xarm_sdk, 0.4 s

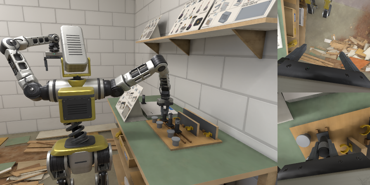R 147 -601 916, 1 0 -100, 0 -100 0, 27. L 373 153 1246, 0 0 -100, 0 100 0, 110. Base. Camera -1030 -52 1371, 94 -27 -22, -28 -96 1
right.set_servo_cartesian([146.9, -600.9, 916.3, 179.8, -0.3, -0.2])
right.set_gripper_position(212)
left.set_servo_cartesian([373.4, 153.1, 1245.9, -179.9, 0.0, -179.9])
left.set_gripper_position(850)
base.move(0.0, 0.0, 0.0)

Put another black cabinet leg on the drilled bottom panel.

right.set_servo_cartesian([147.7, -600.7, 930.3, 179.7, -0.3, -0.1])
right.set_gripper_position(0)
